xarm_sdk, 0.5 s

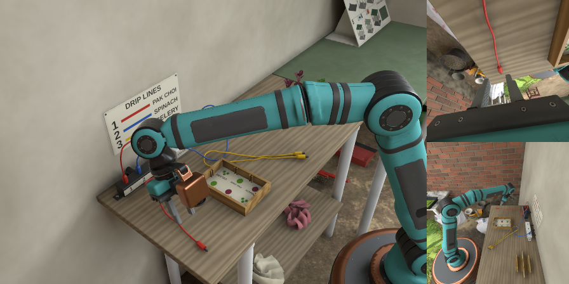R 447 619 97, -42 -5 -90, 11 -99 0, 34. Camera -143 924 863, 64 -45 -63, -60 -80 -4
arm.set_servo_cartesian([447.4, 619.4, 97.3, -179.9, 25.3, 6.6])
arm.set_gripper_position(265)

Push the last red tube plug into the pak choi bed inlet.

arm.set_servo_cartesian([405.3, 610.4, 55.1, -179.9, 38.1, 7.9])
